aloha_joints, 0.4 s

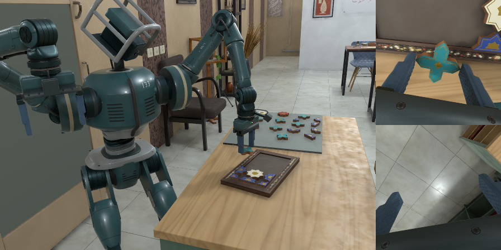R joints -25 134 46 93 -49 98 -147, 412 -290 1154, 0 0 -100, 0 100 0, 110. L joints -15 147 -24 131 -52 29 31, 289 389 880, 0 1 -100, 30 -95 -1, 63. Torso joints 329. Base. Camera 1202 -369 1384, -83 46 -32, 50 87 -5
[-0.269, 2.566, -0.425, 2.295, -0.907, 0.498, 0.544, 0.57, -0.432, 2.347, 0.810, 1.624, -0.861, 1.718, -2.559, 1.00, 0.329, 0.000, 0.000, 0.000]

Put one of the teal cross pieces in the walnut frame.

[-0.499, 2.509, -0.010, 2.168, -1.035, 0.644, 0.976, 0.49, -0.432, 2.347, 0.811, 1.623, -0.861, 1.718, -2.559, 1.00, 0.328, 0.000, 0.000, 0.000]
